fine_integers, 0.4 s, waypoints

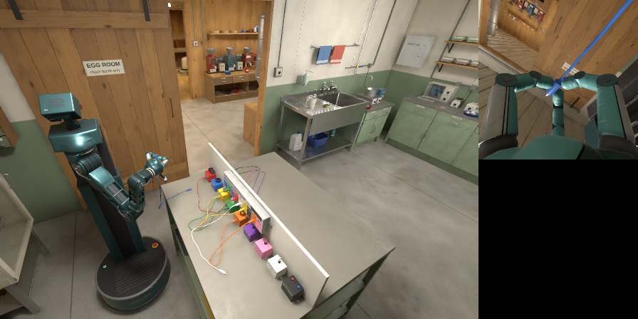R 122 329 1235, -95 29 -8, -29 -96 0, 14, tips 0 -17 136, 12 7 136, -13 7 136. Base. Camera 1259 188 1943, -71 44 -56, 51 86 3
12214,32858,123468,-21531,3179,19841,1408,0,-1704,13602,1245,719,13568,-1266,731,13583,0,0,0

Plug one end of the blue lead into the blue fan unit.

13739,37653,117952,-22722,5051,17304,0,0,-1306,13353,948,371,13332,-1161,428,13440,-3,0,5
